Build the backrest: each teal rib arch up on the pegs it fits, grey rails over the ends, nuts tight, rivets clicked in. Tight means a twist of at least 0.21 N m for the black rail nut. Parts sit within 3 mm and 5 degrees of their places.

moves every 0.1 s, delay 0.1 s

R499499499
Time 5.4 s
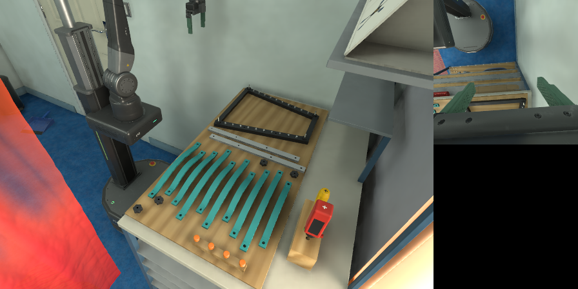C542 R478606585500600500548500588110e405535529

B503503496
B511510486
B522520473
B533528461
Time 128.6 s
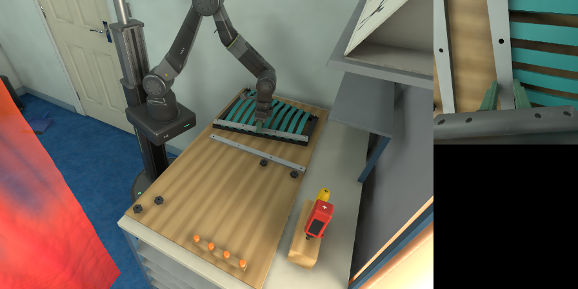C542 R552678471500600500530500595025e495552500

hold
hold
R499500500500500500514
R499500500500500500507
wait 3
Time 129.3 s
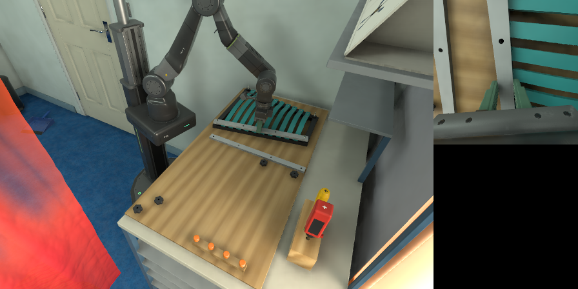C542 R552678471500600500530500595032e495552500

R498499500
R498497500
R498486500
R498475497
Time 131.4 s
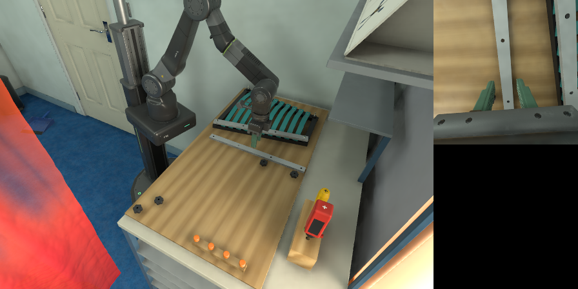C542 R544675441500600500548500588038e492554485

R499520501
R499515500
R499512500
R499506500
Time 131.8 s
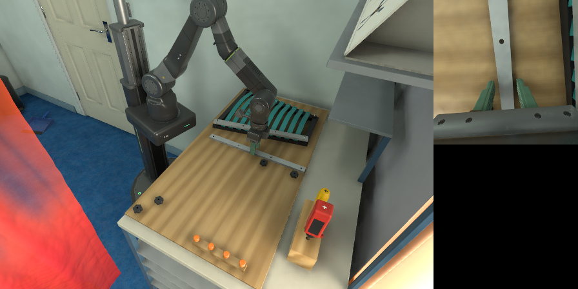C542 R544683441500600500548500588038e496558483

hold
hold
R499499500500500500462
hold
hold
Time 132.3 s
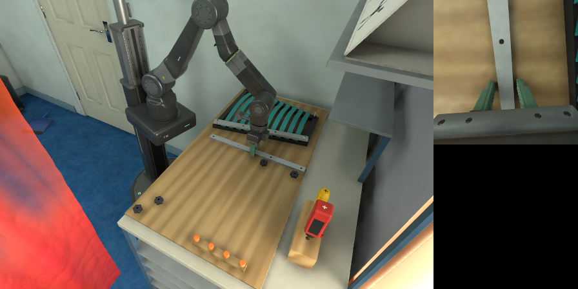C542 R543684441500600500548500588038e496558483

hold
hold
hold
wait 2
R499486501
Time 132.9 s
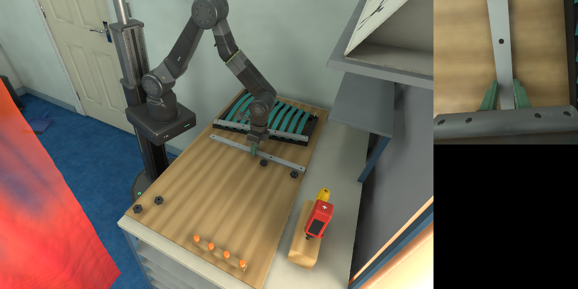C542 R543684441500600500548500588025e496558483

R499471501
R500456502
R502451507
R509462522500501500500
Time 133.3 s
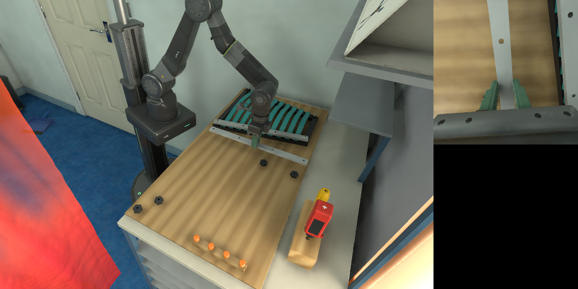C542 R544668442500600500548500587025e488551488

R517478538500503500500
R521491548500503500500
R521496550500503500500
R521498550500503500500
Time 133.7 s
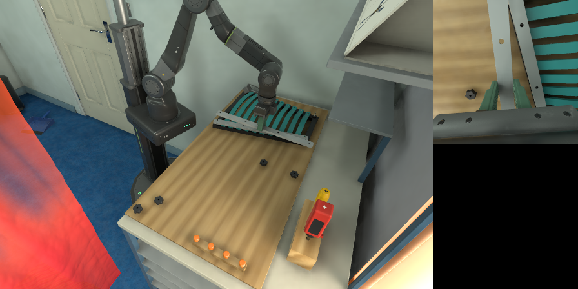C542 R553663460500600500552500585025e488549498

R522499550500503500500
R521499550501503499500
R521499550501503499500
R521499550501503500500
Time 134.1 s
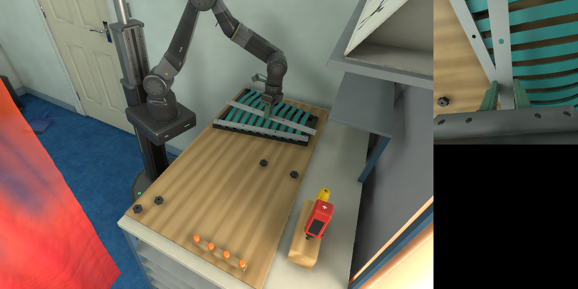C542 R563663482500600500556500583025e492549507

R521499550500503500500
R521499550500503499500
R521499550500503499500
R521499549501503500500
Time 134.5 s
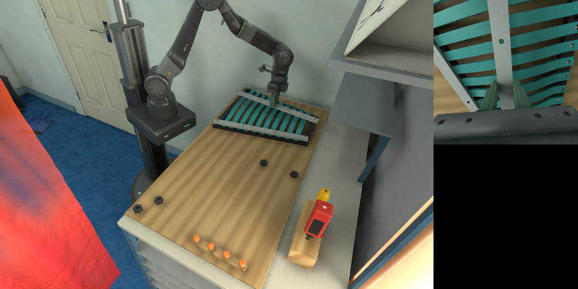C542 R573663503500600499560501580025e497552517

R521499550501503500500
R521499550500503500500
R520500548500503499500
R517508540501503499500
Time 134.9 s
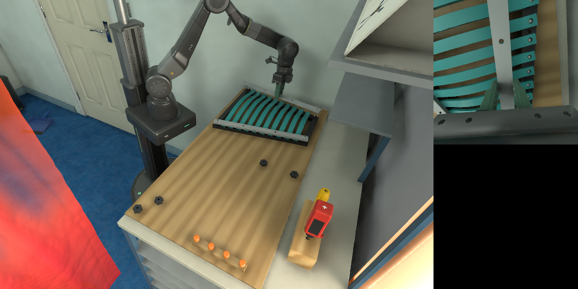C542 R582663525500600499564501577025e502557527

R513516530
R507520516
R501518505500500500500
R498510500
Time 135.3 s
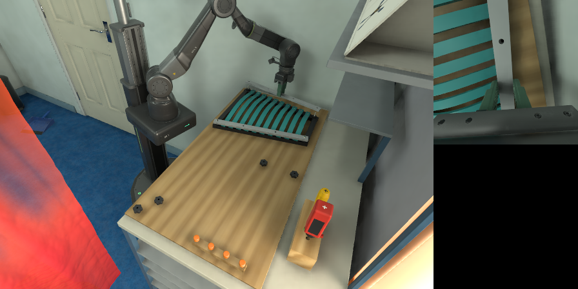C542 R586671533500600500565500576025e508563531

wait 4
R499499499
hold
hold
hold
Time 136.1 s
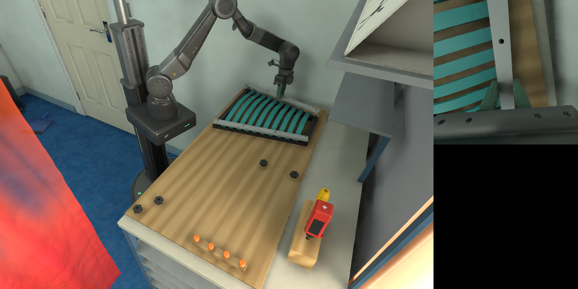C542 R586672533500600500565500576025e508563531

hold
R499501500
R499503500
R499504500
R498504500
R498504500
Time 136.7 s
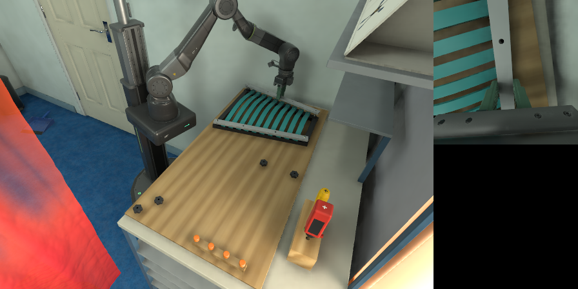C542 R586673533500600500565500576025e509564531

R499504500
R499505500
R499505499
R499505499
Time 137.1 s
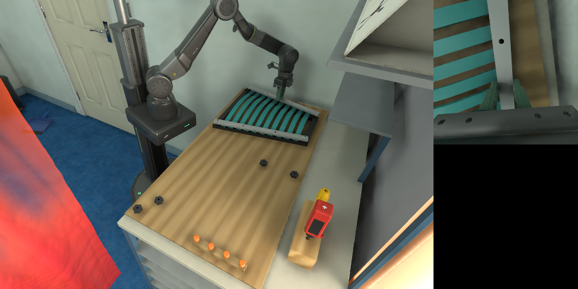C542 R586676533500600500565500576025e510565532

R499504500
R499503500
R499501500
hold
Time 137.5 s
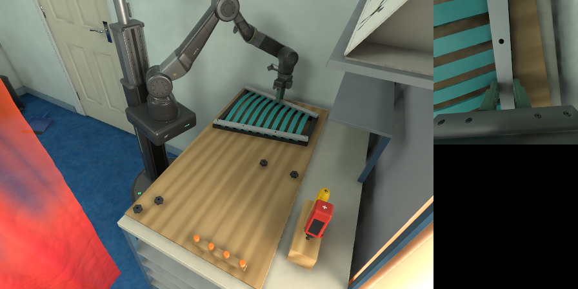C542 R586678533500600500565500576025e510565532

hold
R499500500500500500515
R499500500500500500507
hold
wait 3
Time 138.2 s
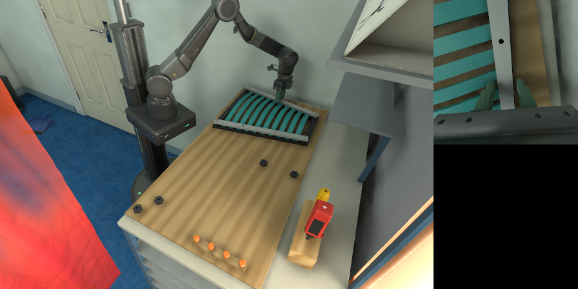C542 R586678533500600500565500576032e511566532

R499493499
R499480499
R496472491500498500500
R490475475500495500500
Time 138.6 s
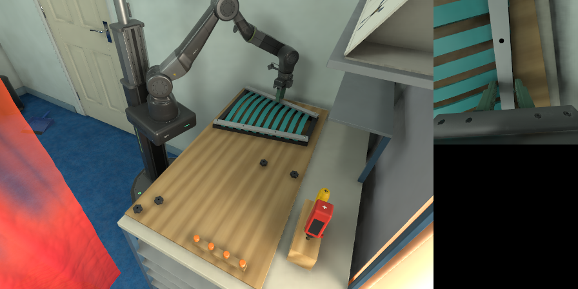C542 R586673532500600500565500576032e508563530

R486483460500492500500
R484491451500490500500
R483497449500489500510
R483500448500489500500
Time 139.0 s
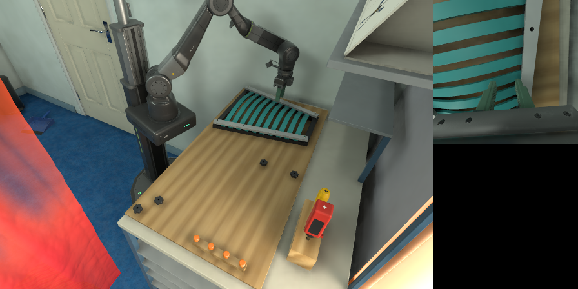C542 R580667515500600500555500584032e503557521

R483500448500490500500
R483499448499490500500
R483499449499489500500
R483499449499489500500
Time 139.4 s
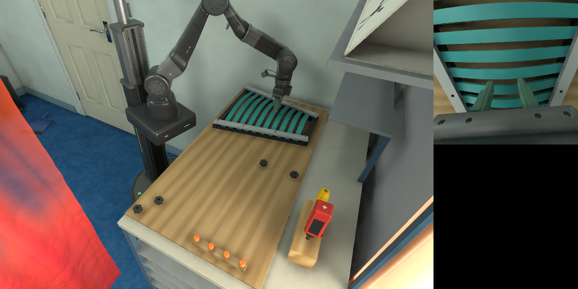C542 R573667493500600500541500591042e500555511

R483499448500490500500
R482499448500490500500
R482499449499489500500
R483499449499489500500
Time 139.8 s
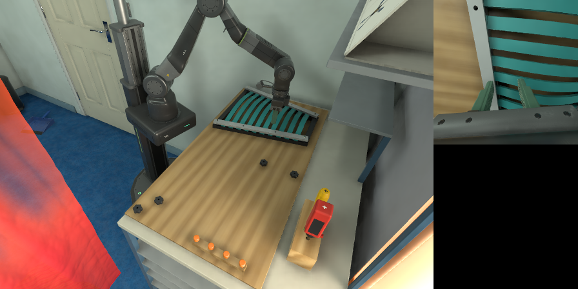C542 R566667470500600501526499597042e497554500

R483499449500490500500
R482499448500490500500
R483499449499489500500
R483499449499489500500
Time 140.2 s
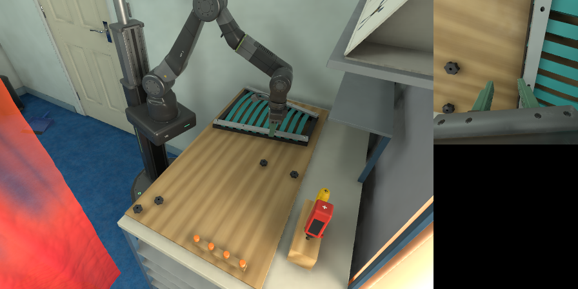C542 R559667448500600501510499599042e496555489

R483499451499490500500
R484499454500491500500
R488501463500493500500
R492505477499495500500
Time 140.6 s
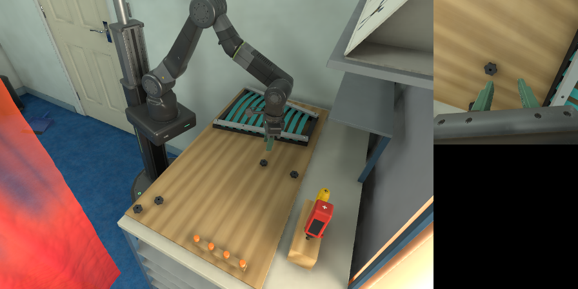C542 R552667428500600501496499600042e495558479

R495506490
R497502497
R499500499500500500500
hold
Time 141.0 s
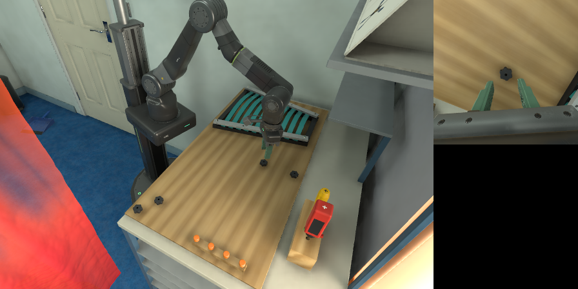C542 R551669423500600500492500600042e495559477

hold
R499499501
hold
R499499502
hold
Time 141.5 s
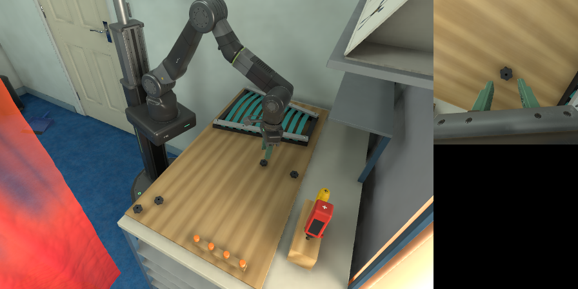C542 R551669423500600500492500600042e495559477

hold
hold
R499512501
R499524501
R500529500
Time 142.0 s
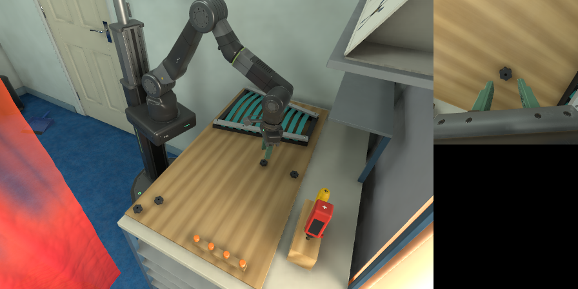C542 R551673424500600500492500600042e497561476

R500525500
R499521501
R499515501
R499509500
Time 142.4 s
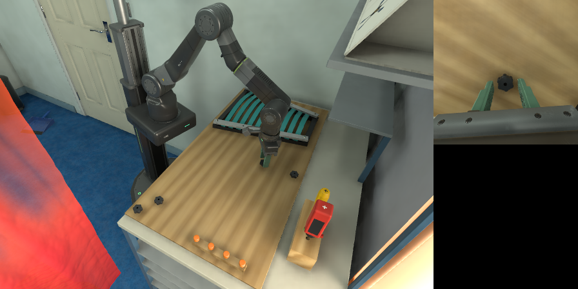C542 R551683424500600500492500600042e501565474

hold
hold
R499498500500500500460
R499499500500500500460
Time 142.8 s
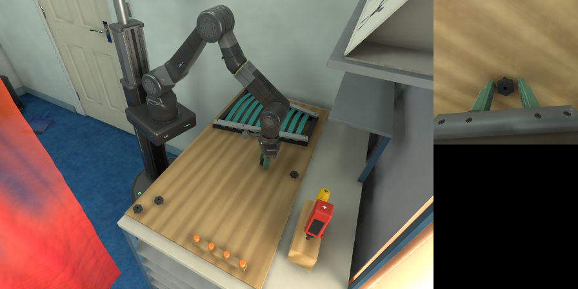C542 R551685424500600500492500600042e501566474

R499499501500500499460
hold
R499499500500500500471
hold
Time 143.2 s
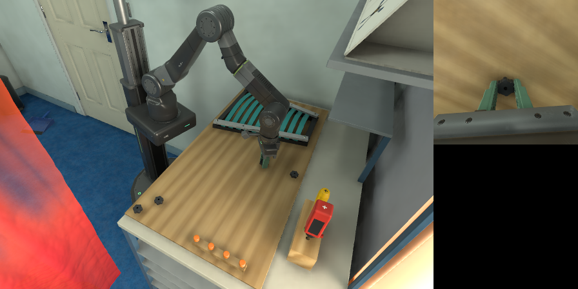C542 R551685424500600500492500600028e501566474

hold
R499499501
hold
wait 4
R499486500
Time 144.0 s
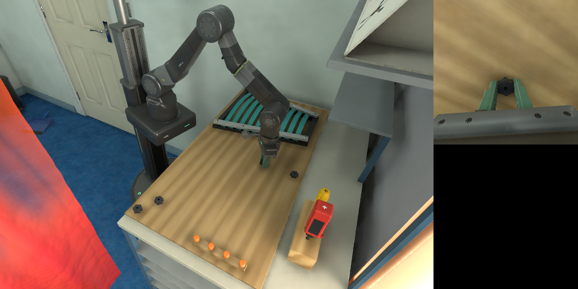C542 R551685424500600500492500600028e501566474

R500473501
R505462505
R512460510500497500500
R522471517500482500500
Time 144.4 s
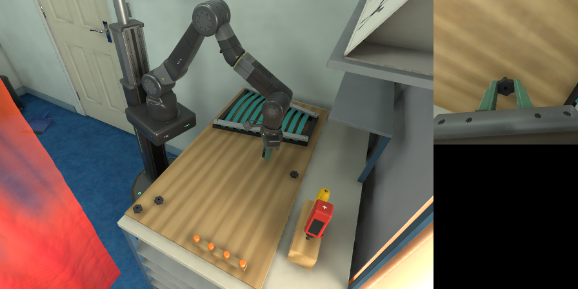C542 R554671426500600500491500600028e497560478

R531487524500468500500
R537497529500463500500
R540499531500463500500
R541499531500464500500
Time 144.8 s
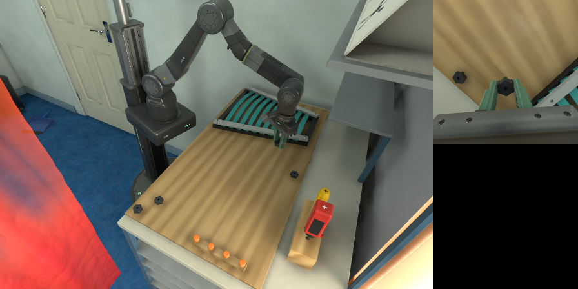C542 R569667437500600500443500582028e503563484

R541500531500465500500
R541500531500465499500
R540500531500465499500
R537499528500468500500
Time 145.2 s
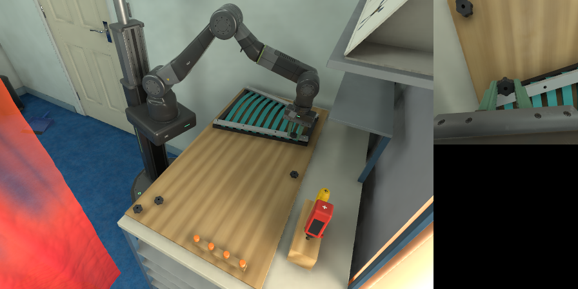C542 R587668450500600500409500543028e513570490

R533499525500472500500
R525499519501478499500
R516499512501485499500
R507499506500493499500
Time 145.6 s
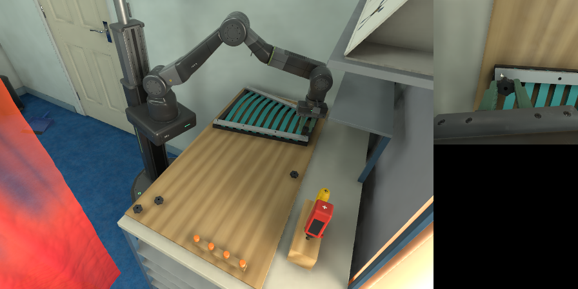C542 R599668458500600500401500510028e520577494

hold
hold
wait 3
R498499499
hold
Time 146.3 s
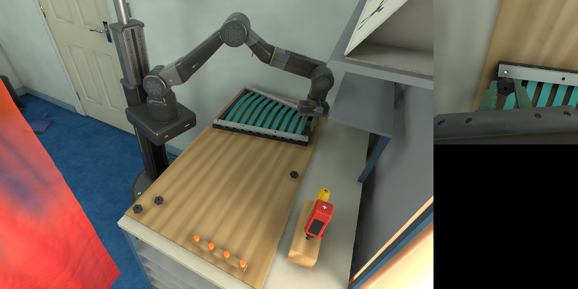C542 R600668459500600500400500509028e520577494

hold
hold
R499500499
R499502498
R498504497
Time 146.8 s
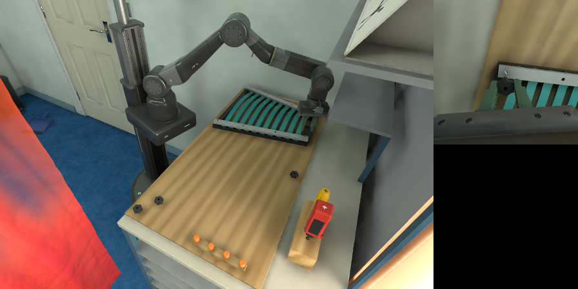C542 R600668458500600500400500509028e520577494

R498504497
R498504497
R499504497
R499504498
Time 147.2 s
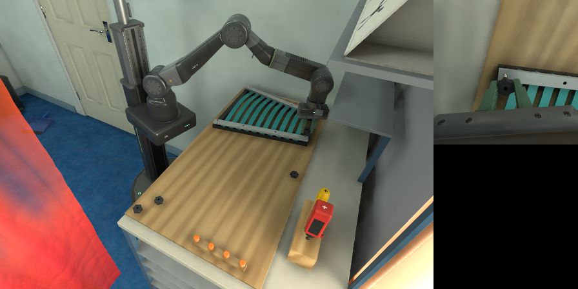C542 R599670457500600500400500509028e521578493

R499504498
R498503498
R498503499
R499503500
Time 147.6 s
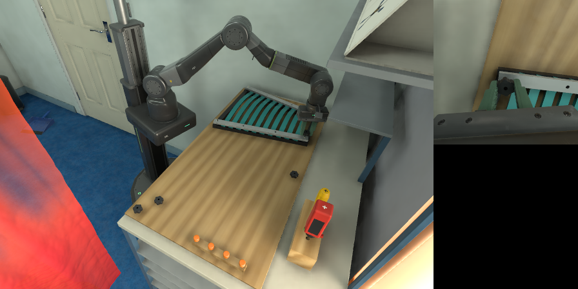C542 R599672456500600500400500509028e521579493

R499504501
R499504500
R498504500
R499503500
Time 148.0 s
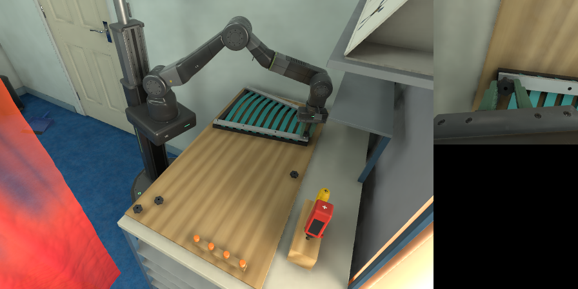C542 R599674456500600500400500509028e522580493

hold
hold
R499500499500524500500
R499500499500549500500
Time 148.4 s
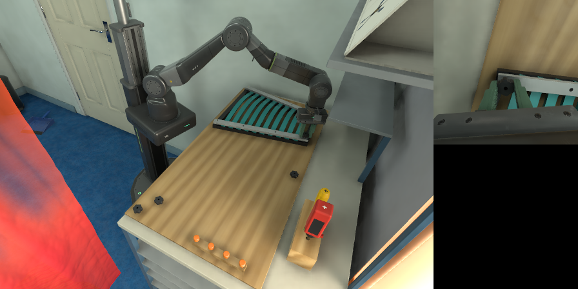C542 R599675456500600500401500512028e522580493

R499500499500559500500
R499500499500559500500
R499500499500559500500
R499499500500560500500
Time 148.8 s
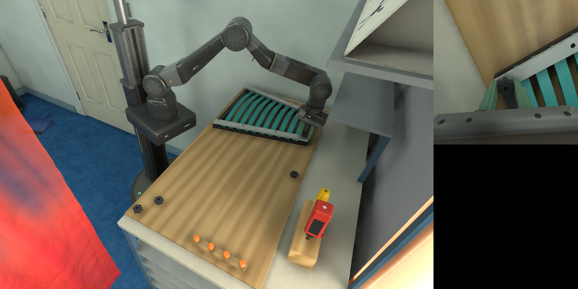C542 R599675456500600500444500583028e522580493

R499499500500560500500
R498499500500560500500
R498499500500559500500
R498499500500556500500
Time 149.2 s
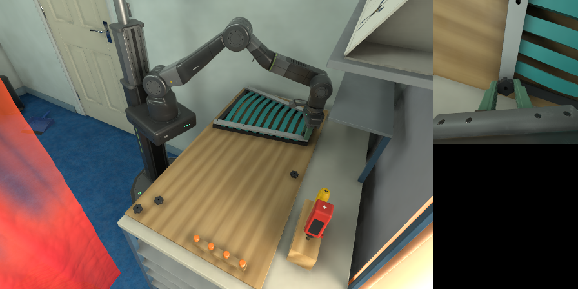C542 R600675456500600500529500596028e522580493

R498499500500543500500
R499499500500528500500
R499499500500521500500
R499499500500520499500
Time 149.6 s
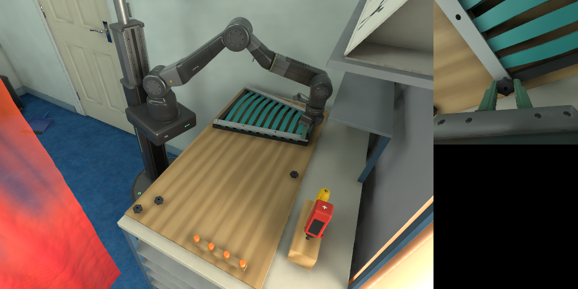C542 R599675456500600500576500565028e522580492

R499499500500520499500
R499499500500519500500
R499499500500519500500
R499499500500519499500
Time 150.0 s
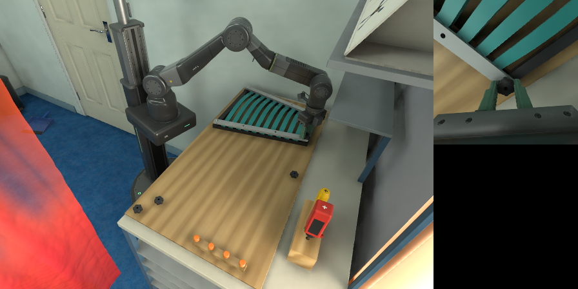C542 R599675456500600500591500540028e522580492

R499499500500520499500
R499499500500520500500
R499499500500519500500
R499499501500522499500
